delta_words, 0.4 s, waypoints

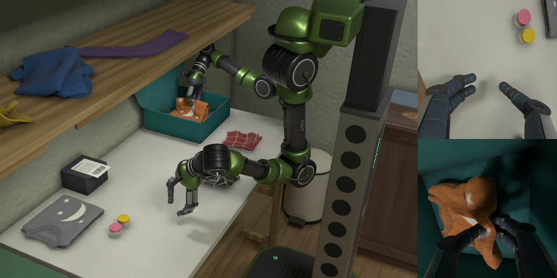R -46 972 2025, -14 97 -18, 46 23 86, 0, tips 0 -7 142, 12 9 145, -12 7 144. L -70 957 1263, -30 96 -2, -66 -19 73, 39, tips 0 29 146, 12 -28 147, -12 -28 147. Base. Camera 1040, 1 49 87, 100 -3 0

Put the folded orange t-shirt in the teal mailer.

R right 4 down 15 away 7 tipaway 4 ccw 1 tipright 1t500514493i500487494m500489495 L right 0t500499500i500501500m500501500 B500500500
